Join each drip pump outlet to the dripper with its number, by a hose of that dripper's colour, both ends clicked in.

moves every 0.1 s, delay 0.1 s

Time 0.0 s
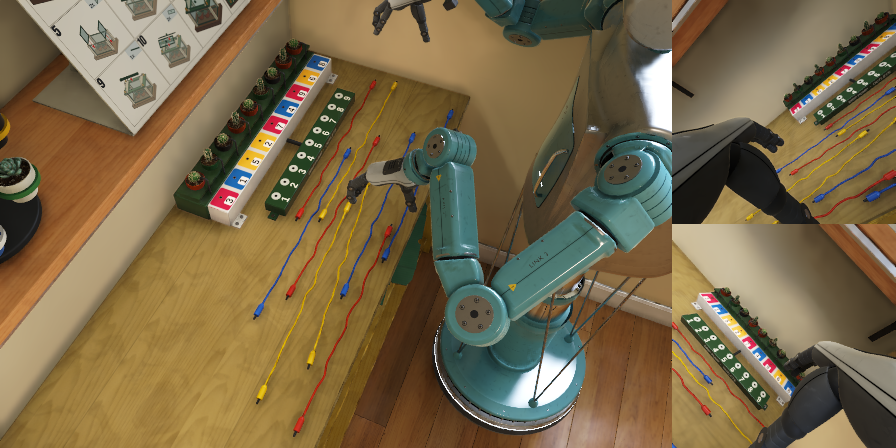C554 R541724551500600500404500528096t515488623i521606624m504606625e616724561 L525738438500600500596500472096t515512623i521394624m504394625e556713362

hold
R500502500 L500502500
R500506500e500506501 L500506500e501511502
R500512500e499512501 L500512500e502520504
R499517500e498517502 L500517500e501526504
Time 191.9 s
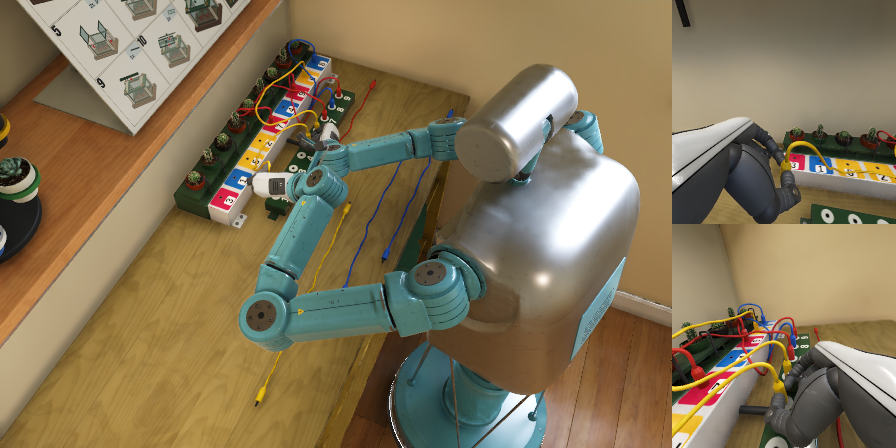C554 R483798537439565544556497583002t522534606i518558607m506546563e569765506 L465763471489577563599506510002t518466606i519442608m507455562e471748377

R499511498e499499499
R499512498e499499499
R499513498e499500499
R498507499e499499500
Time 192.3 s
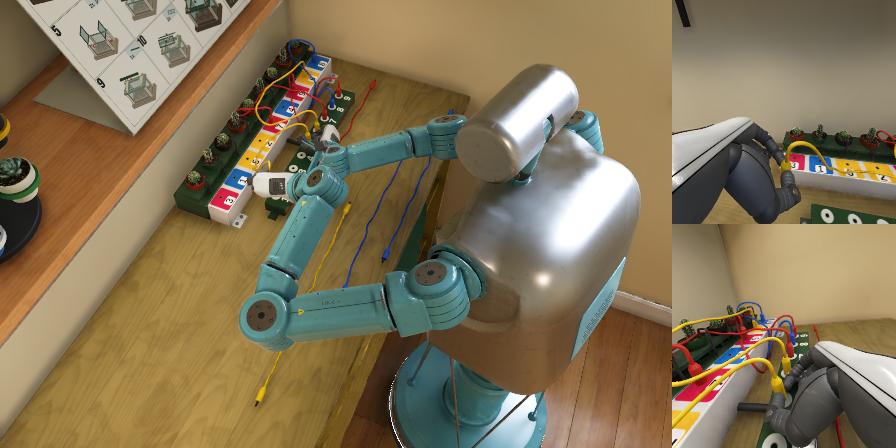C554 R484800537439565545556497582002t522534606i518558607m506546563e569764506 L465763471489577563599506510002t518466606i519442608m507455562e471748377

R498504499e500499500
R498503499e500500499
Re500500498
hold
hold
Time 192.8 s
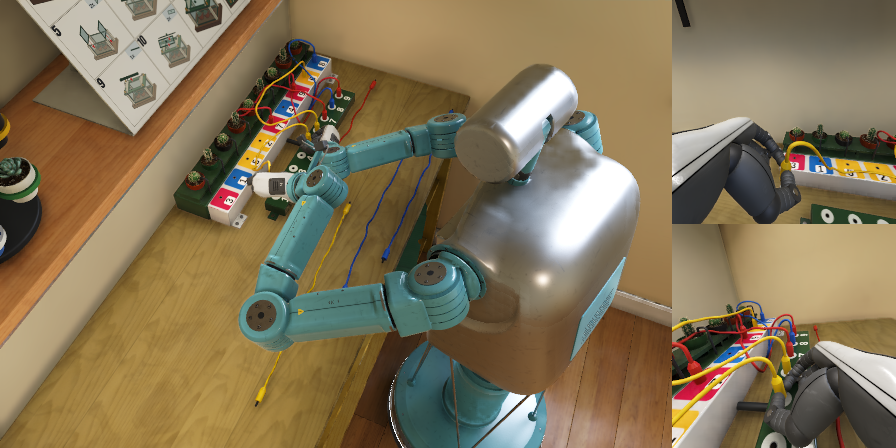C554 R484800537439566544556497583002t522534606i518558607m506546563e569763507 L465763471489577563599506510002t518466606i519442608m507455562e471748377

hold
R498502499t499515492i503486492
R498501499t499505498i501495498
Rt500499500i500501500
R498500500t500498500
R497494501t500497501i500502500
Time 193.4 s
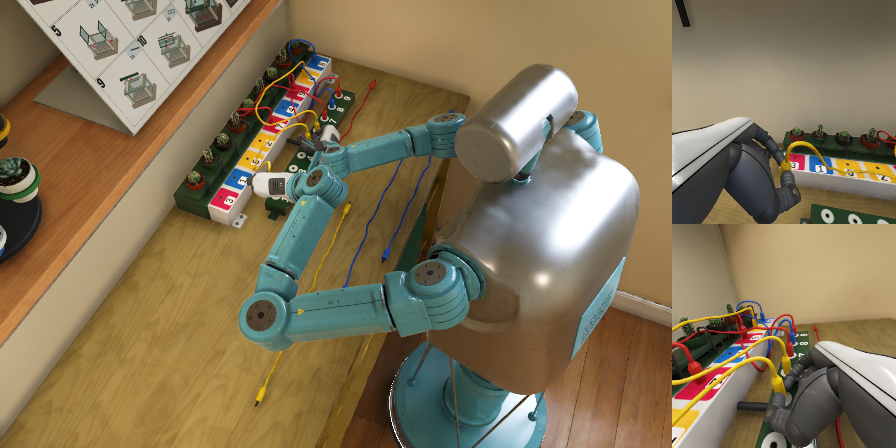C554 R484800536439566544556497583003t522534606i518559607m506546563e569763507 L465763471489577563599506510002t518466606i519442608m507455562e471748377

R496488502t500497500i499502500
R497490501t499495501i499505500m500499502
Rt498497500i499506500m500499505
Rt497498500i499504500m500500506
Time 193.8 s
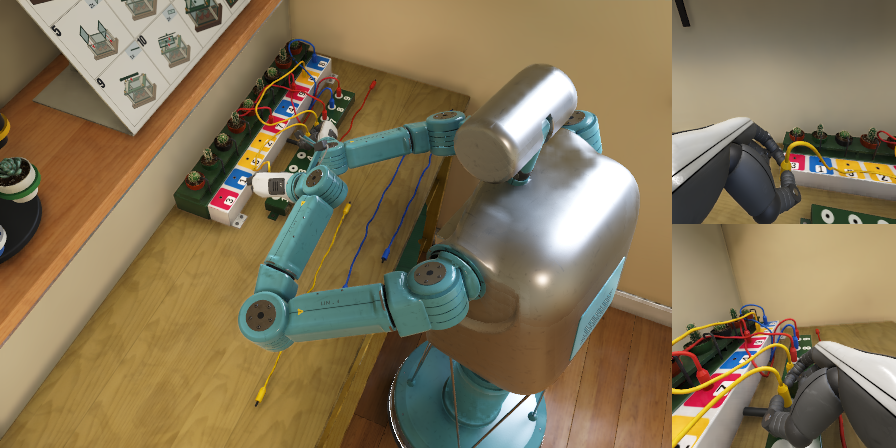C554 R482796537439566544556497583009t521530607i518563607m506545564e568762507 L465763471489577563599506510002t518466606i519442608m507455562e471748377

Ri500501500m500500506
Rm500500506
Rt499500500m500499505
Rt499503500i500498500m500499504
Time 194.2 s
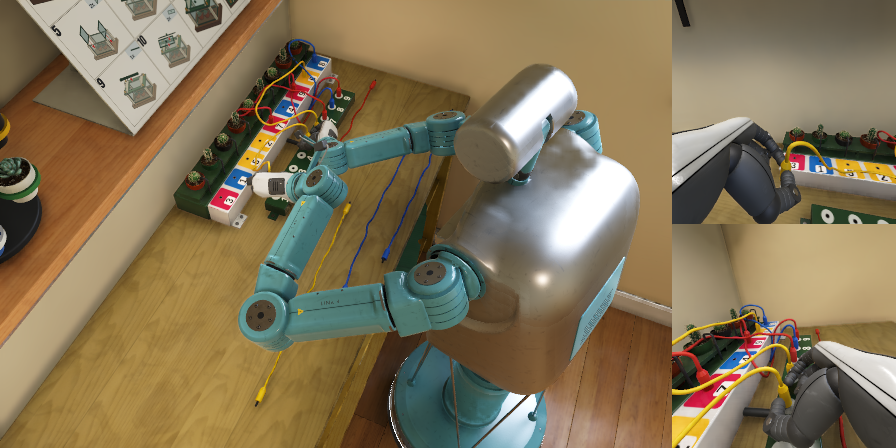C554 R482796537439566544556497583011t519529607i518565608m506544572e568762507 L465763471489577563599506510002t518466606i519442608m507455562e471748377

R500498500t499505500i500495500
R500497500
Ri501495500
R500499500t500502500i501495500
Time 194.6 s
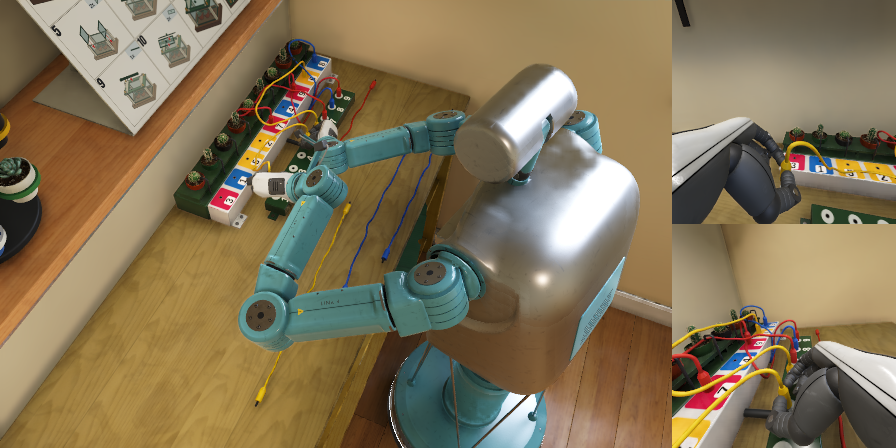C554 R482796537439566544556497583004t518533607i518561608m506543574e568761507 L465763471489577563599506510002t518466606i519442608m507455562e471748377

Ri500498500
R500501500t500501498i500497498
R501504500t501509494i502490494m500500497
R502507500t502516490i503484490
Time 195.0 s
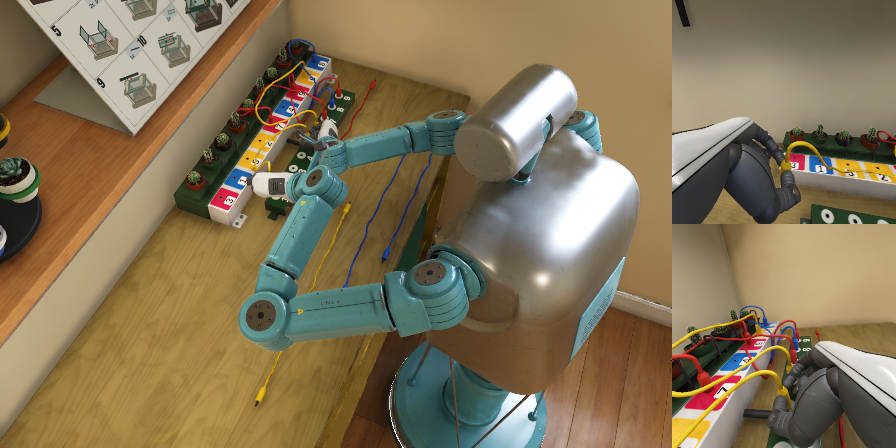C554 R482796537439566544556497583002t517534606i518559608m506543574e568761507 L465763471489577563599506510002t518466606i519442608m507455562e471748377

R502508499t502517490i503483489m500500497
R501510499t502519489i503482489m500500497
R501511500m500500497
R501512500m500500497
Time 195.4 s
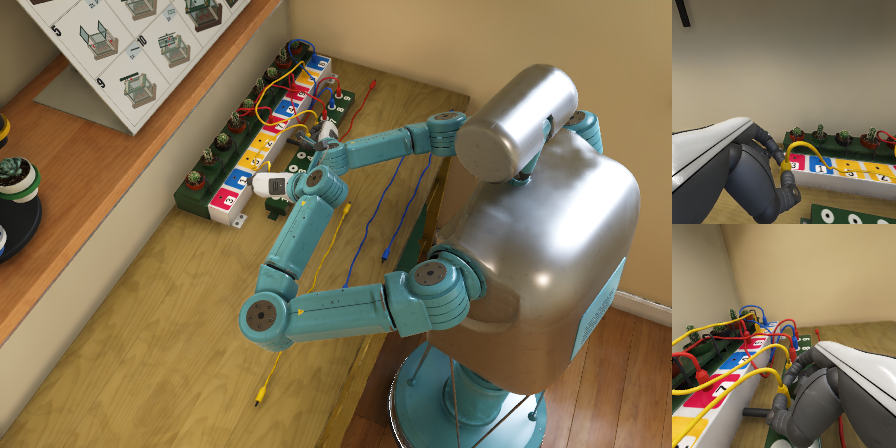C554 R483797537438565544556497583001t520535605i520558607m506544570e568762507 L465763471489577563599506510002t518466606i519442608m507455562e471748377

R502512499t500517491m500500497
R501513498
R501513498t499517491i504481488m500500497
R501512498
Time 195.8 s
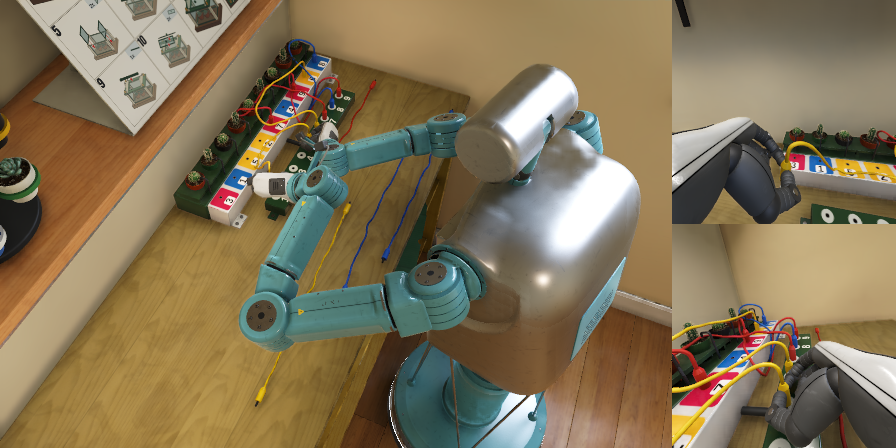C554 R483798537438565545556497583000t521536604i519558607m506544567e568763506 L465763471489577563599506510002t518466606i519442608m507455562e471748377

R500509499m500500497
R501507498
hold
Rm500501499
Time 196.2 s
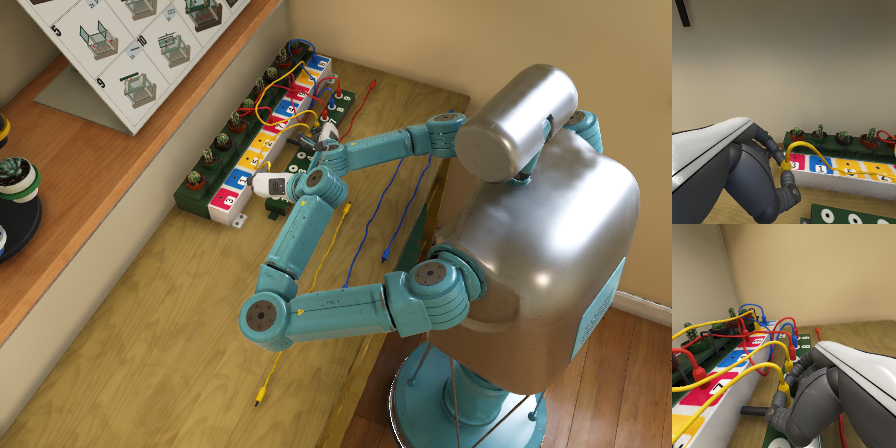C554 R483798537438565544556497583000t521536605i518558607m507544564e568763506 L465763471489577563599506510002t518466606i519442608m507455562e471748377

hold
hold
R500510498e500499499
R499512497e499498498
R499514497
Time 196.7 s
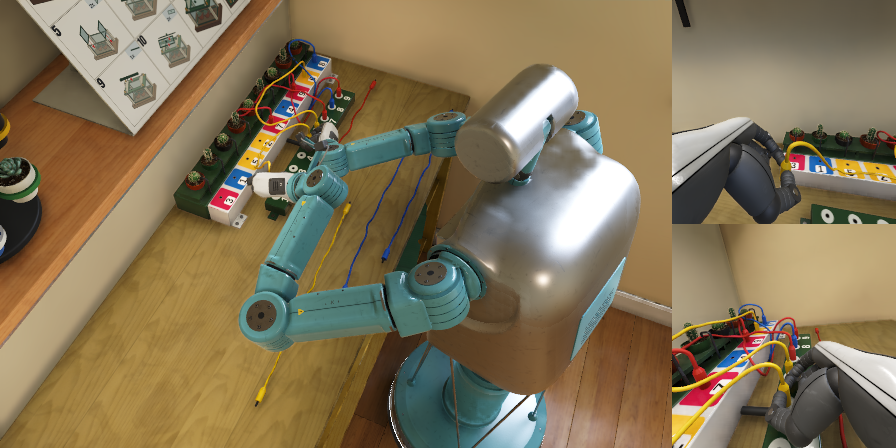C554 R483798537438565545556496583000t521536605i518558607m506545563e568762507 L465763471489577563599506510002t518466606i519442608m507455562e471748377

hold
R500512498
R500510498
R500509498
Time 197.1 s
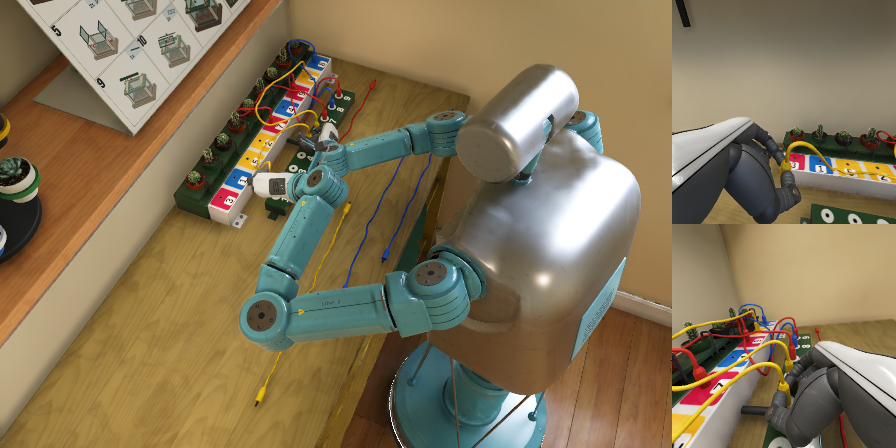C554 R483798537438565545556497583000t522536604i518559607m506545563e568762507 L465763471489577563599506510002t518466606i519442608m507455562e471748377

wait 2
R500510496
R500511495e499500499
R500513495
R500515496
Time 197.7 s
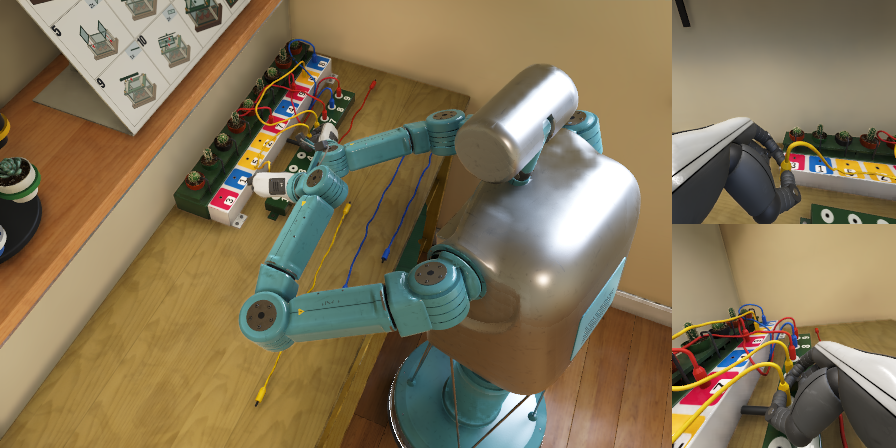C554 R483798537438565545556496582000t522537604i518559608m507545563e568761507 L465763471489577563599506510002t518466606i519442608m507455562e471748377

hold
hold
R500512497
R500509497
R500508497
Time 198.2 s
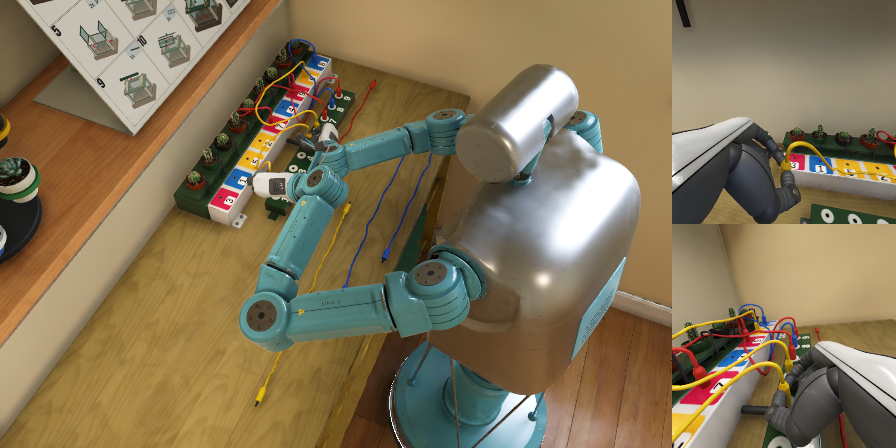C554 R483798537438565545556496583000t522537604i518559608m507545563e568761507 L465763471489577563599506510002t518466606i519442608m507455562e471748377

hold
hold
R500507496504499498500
R500506496509499496500
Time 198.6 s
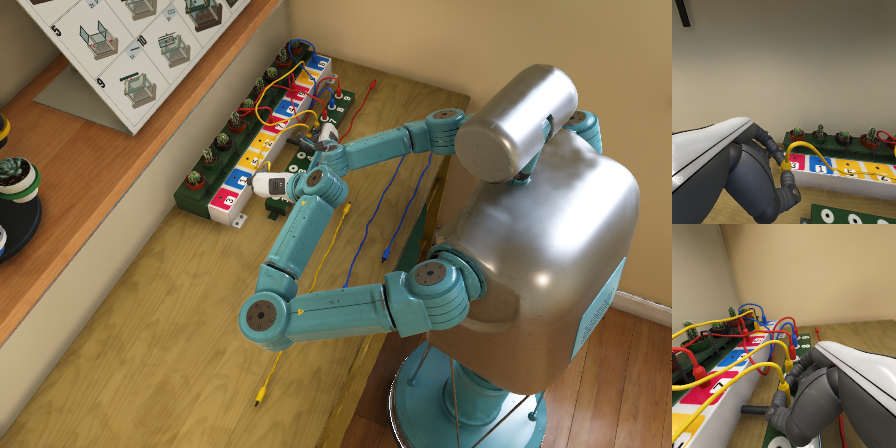C554 R483798537439565545556496583000t522537604i518559608m507545563e568761507 L465763471489577563599506510002t518466606i519442608m507455562e471748377

R500508496506500496500
R500511497502500498500
R500513497
R500514497
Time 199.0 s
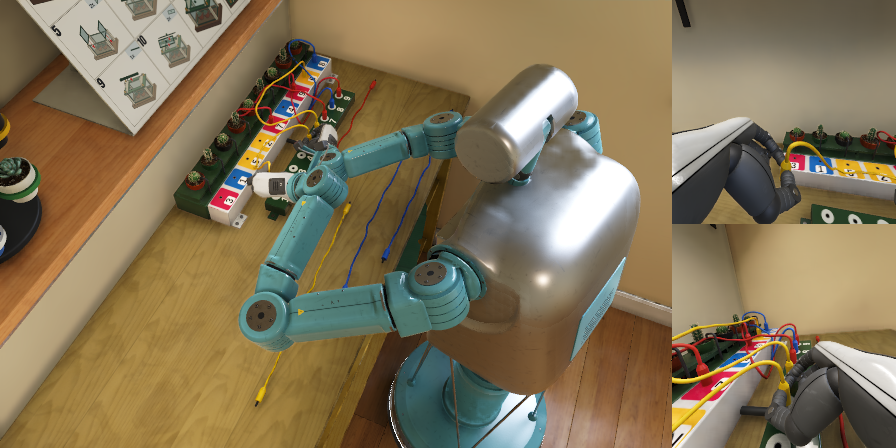C554 R483798537441562551556487582000t522537604i518559608m507545563e566761505 L465763471489577563599506510002t518466606i519442608m507455562e471748377

R500511498
R501508498
R501507498
hold
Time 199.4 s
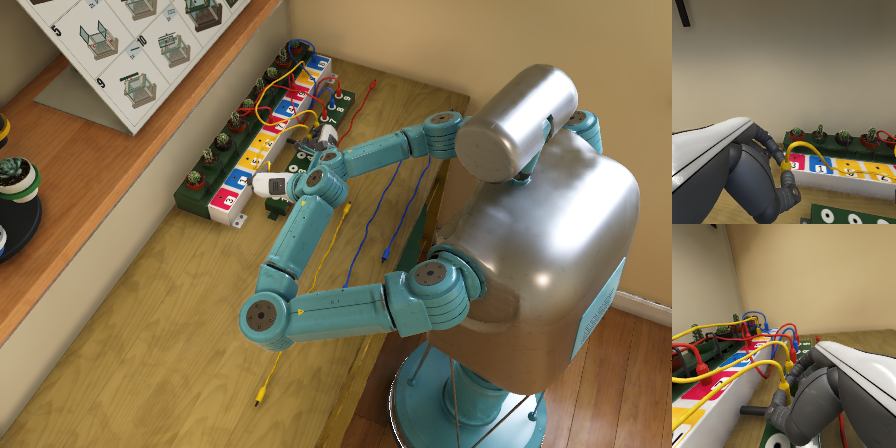C554 R483798537441563550555487582000t522537604i518559608m507545563e566761505 L465763471489577563599506510002t518466606i519442608m507455562e471748377

hold
R500504498t499508496i502489494
R500501498t500500499i500499500
Rt500499500i500501500
R501500498t500498501i500501500
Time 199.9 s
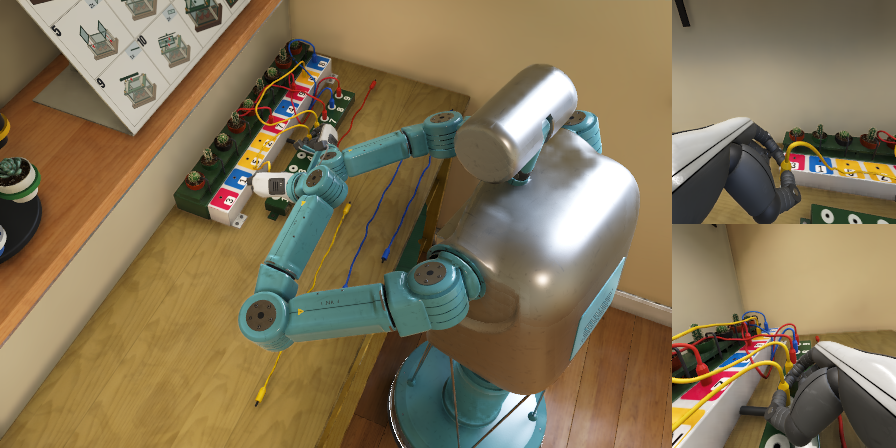C554 R483798537441563550555487582001t522537604i518560609m507545563e566761505 L465763471489577563599506510002t518466606i519442608m507455562e471748377

R504495495t500498500i500501499
R509487492t500497500i500502499 L498502502500499500500
R512475490t498491501i499508499m500499504e506492514 L491506514501495500500
R512467491500500499500t496487502i498514499m500499507 L483512528502490500500
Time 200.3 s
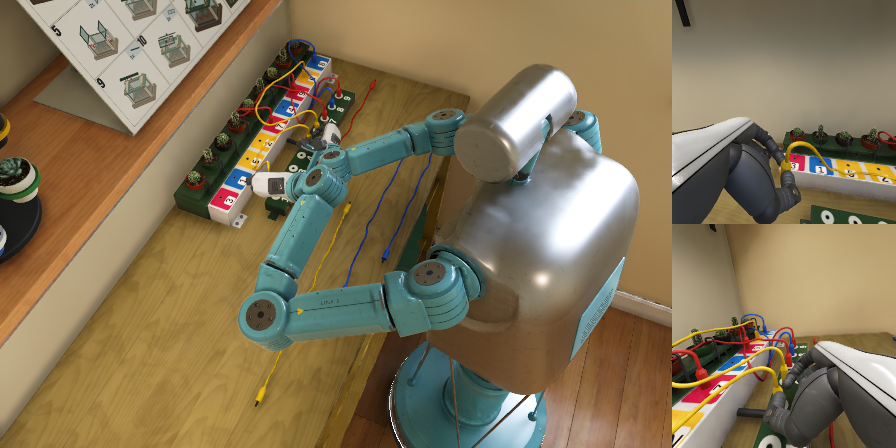C554 R485794534441564549555487582005t522534604i518562608m507545563e568761507 L464763472488576563599506512002t518466606i519442608m507455562e471749378

R511462494501496495500t494486502i498513500m500498507 L477515538502486500500t502490495m500500501
R513461497502492491500m500500506 L474517542502484500500t502488494i502512493e509508549
R520465503503490488500t497495500m500500505 L473517543503484501500t502486493i502513492e512504551
R529474510503489487500 L473517543503484501500t502484491i503515490e516502552
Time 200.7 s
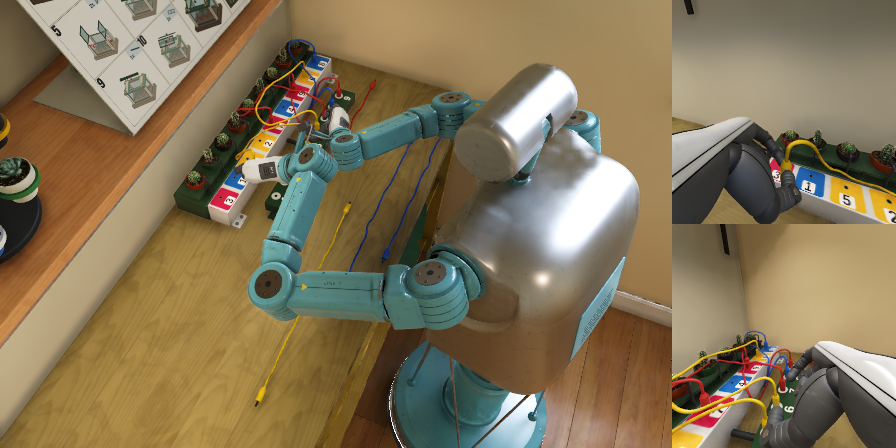C554 R491778531443568546547481586025t517519607i516576608m507543571e571755516 L453770488475575562595505532002t519466606i519442608m507455563e474752395

R535485516502488487500t500499500 L473517543503484501500t502483490i502517489e521500554
R538494519502488487500t500499500 L474515542503484501500t502481488i502518487e526496554
R538498520503489486500 L478513535503487501500e527493549
R538499519503489486500 L483510527502490501500i504518488
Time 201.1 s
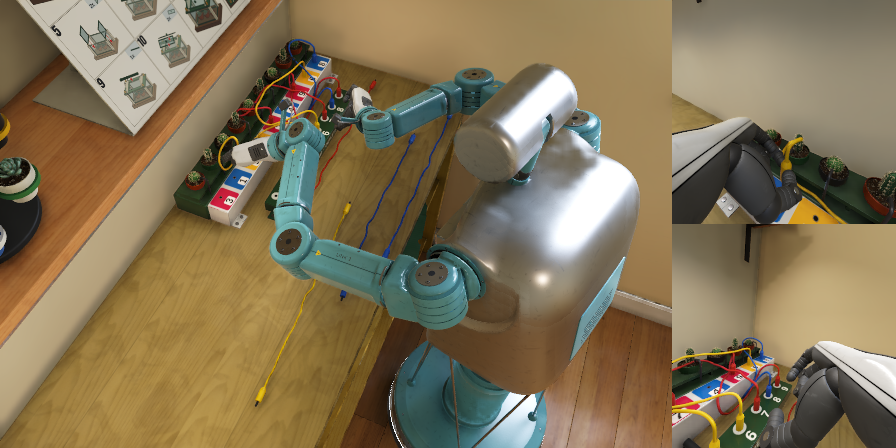C554 R507772538450577539526470592027t516518606i516577608m506543574e585750530 L442777506461572557585504553002t519466607i518442608m507455563e483752417

R538500519502488487500e544486524 L490506515501494500500
R538500520502488487500e546485522
R538499520503489487500e546485517 Lt501482489i504517489
R538499519503489487500 Lt501486492i503513492m500500499
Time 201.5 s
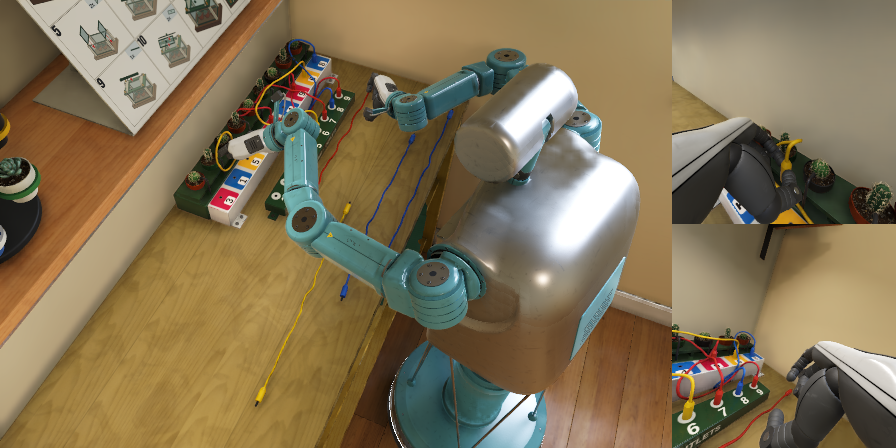C554 R524772546459585534503464593027t516518606i516577608m506543574e604744540 L438779512457572555581503559002t519466607i518442608m507455563e491749429

R537499519502489487500 Lt500490494i502509494m500500498
R533500517501490488500 Lt500491495i502508495m500500499
R519499510501494493500
R506499503 Lm500500501
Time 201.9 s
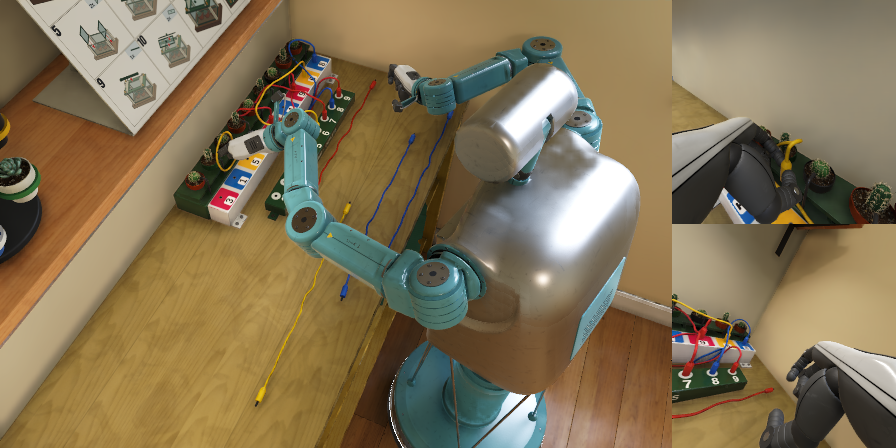C554 R539772553470590531483462591027t516518606i516577608m506543574e624739544 L438779512457572555581503559002t519466607i519442608m507455561e491749428

hold
hold
L511508508501500501500
L520516515
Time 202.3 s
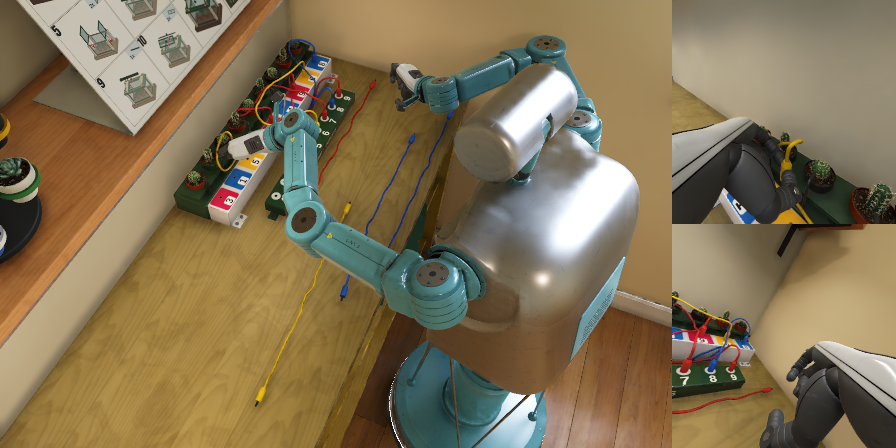C554 R540772553470590531482462591027t516518606i516577608m506543574e626738544 L438779512457571555581503559002t519466607i519442608m507455562e491749428

L517520513
L508519506501500500500
L502513501
hold
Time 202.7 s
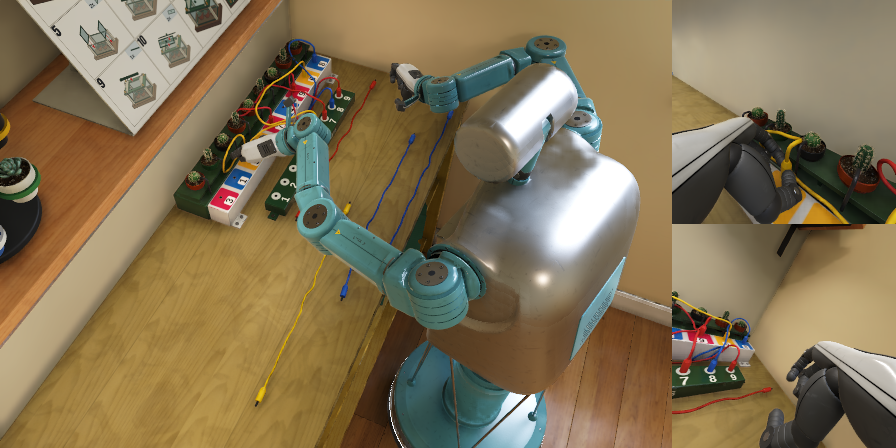C554 R540772553470590531482462591027t516518606i516577608m506543574e626738544 L444787516457570556581503559002t519466607i519442608m507455562e496752432

L500501500
hold
hold
L500502500
L500504500
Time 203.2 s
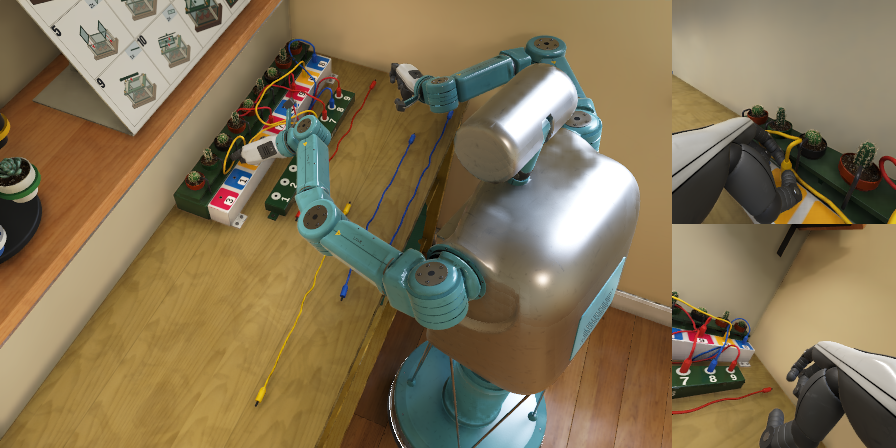C554 R540772553470590532482462591027t516518606i516577608m506543574e626738544 L444787516457570556581503559002t519466607i519442608m507455562e496753432

L500506500
L500506500
L500505500
Lt499489494i501510495
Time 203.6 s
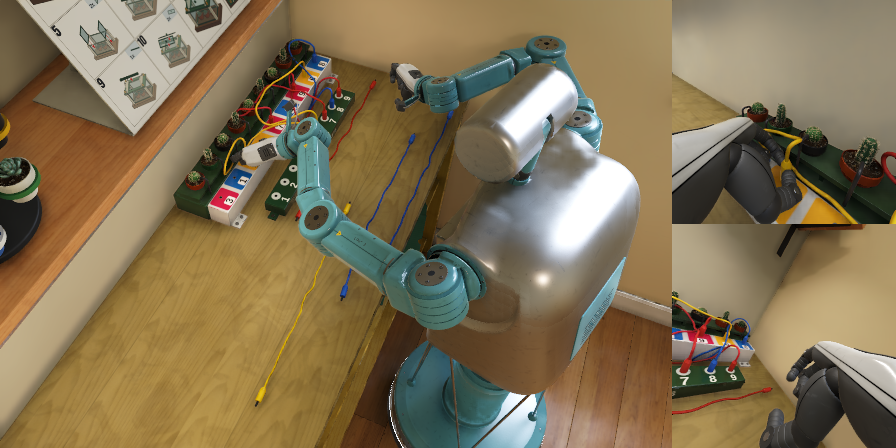C554 R540772553470590532482462591027t516518606i516577608m506543574e626738544 L444789516456570557581503559002t520466606i519442608m507455562e497754432

Lt500487492i502512493
Lt499485491i502514492
Lt500483490i503516491
Lt500482489i500517489
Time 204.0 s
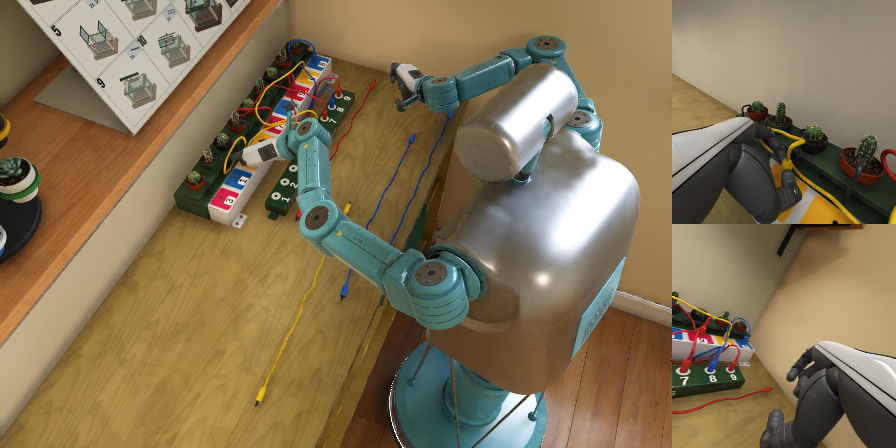C554 R540772553470590531482462591027t516518606i516577608m506543574e626738544 L445790516457570557581503559002t519465606i522442608m507455562e497754433

Lt502481489i501518488
Lt502481488i504519487
hold
L500503499
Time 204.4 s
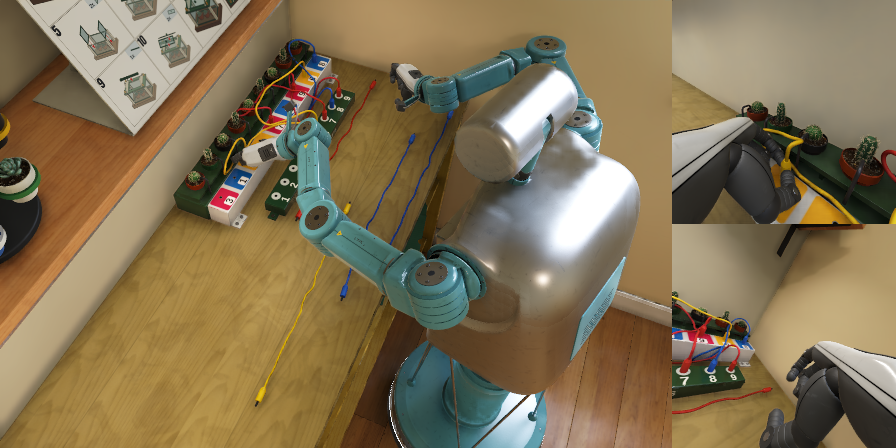C554 R540772553470590531482462591027t516518606i516577608m506543574e626738544 L444789516457570557581503559002t518465606i519441608m507455562e497754433

L500506499
L500509500
L500511500e502500502
L500512500e501498502
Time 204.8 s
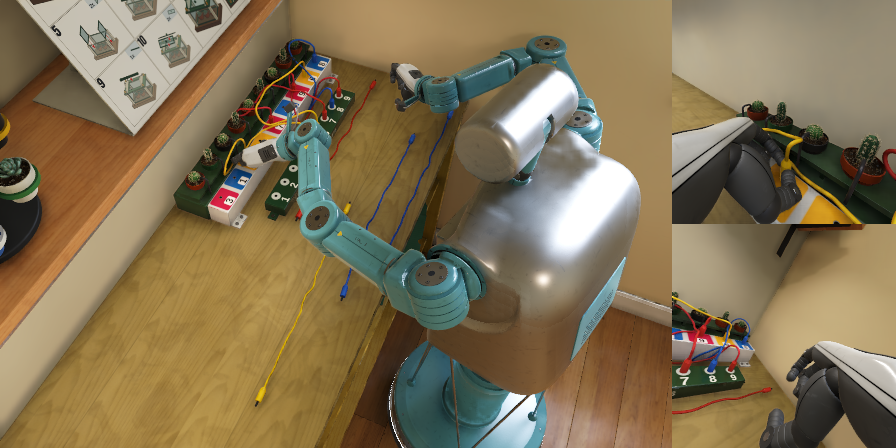C554 R540772553470590532482462591027t516518606i516577608m506543574e626738544 L444790516456570557581503559002t519465606i519442608m507455562e497754433

L501513500e501499502
L501513501e502501502
L501510501e502500502
L501508501e502500502
